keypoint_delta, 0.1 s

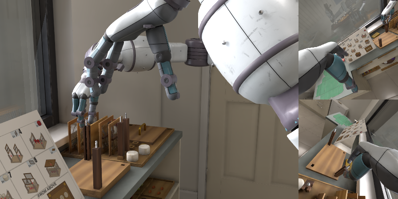R -224 372 1266, -2 100 -3, -40 -4 -91, 19, tips 22 31 153, 23 85 155, 9 54 92. L -26 133 665, 0 100 -1, 94 0 -33, 119, tips 21 14 152, 30 -130 154, 6 -130 154. Base. Camera 543, 0 23 97, 100 0 0

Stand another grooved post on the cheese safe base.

R508467505501500495497500507t500499500i499501500m500500500 L500500500 B500500500
